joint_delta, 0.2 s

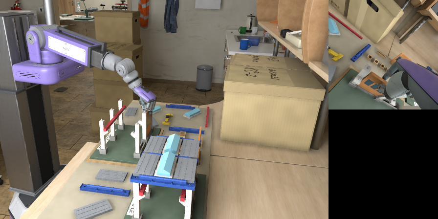R joints 16 81 47 12 -49 -22, 649 -123 154, -7 -1 -100, 100 3 -7, 0, tips 15 41 122, 16 58 121, 7 32 70, -8 29 64, -17 31 56. Torso joints 695. Base. Camera 1066 -1262 673, -26 89 -38, 96 29 2

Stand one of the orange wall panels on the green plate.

R500496501500503500500t503517492i502485495m500500500r500500499l500500501
